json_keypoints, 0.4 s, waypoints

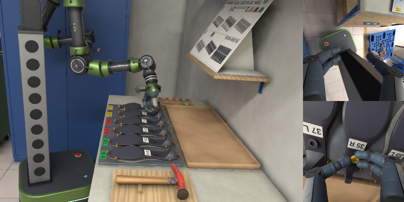R 388 -497 836, 0 0 -100, 0 100 0, 7, tips 0 -12 129, 12 11 130, -12 13 131. L 197 26 932, -3 -42 -91, -43 -81 39, 58, tips 0 39 146, 12 -37 147, -12 -37 147. Base. Camera -158 -1576 1321, 43 84 -33, 90 -42 9
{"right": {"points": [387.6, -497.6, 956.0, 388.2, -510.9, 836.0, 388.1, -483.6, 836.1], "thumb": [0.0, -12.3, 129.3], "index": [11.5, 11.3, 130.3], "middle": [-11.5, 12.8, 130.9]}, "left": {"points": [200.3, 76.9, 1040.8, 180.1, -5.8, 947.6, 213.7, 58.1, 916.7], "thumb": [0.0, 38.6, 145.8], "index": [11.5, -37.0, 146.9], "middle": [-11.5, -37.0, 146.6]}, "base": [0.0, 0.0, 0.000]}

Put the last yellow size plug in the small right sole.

{"right": {"points": [388.0, -497.3, 952.5, 388.3, -507.8, 832.6, 388.3, -487.8, 832.5], "thumb": [0.0, -9.1, 127.2], "index": [11.5, 10.1, 129.7], "middle": [-11.5, 9.0, 129.0]}, "left": {"points": [200.2, 77.1, 1040.8, 180.1, -5.6, 947.6, 213.5, 58.1, 916.7], "thumb": [0.0, 38.5, 145.8], "index": [11.5, -37.5, 146.9], "middle": [-11.5, -36.5, 146.5]}, "base": [0.1, 0.1, 0.000]}
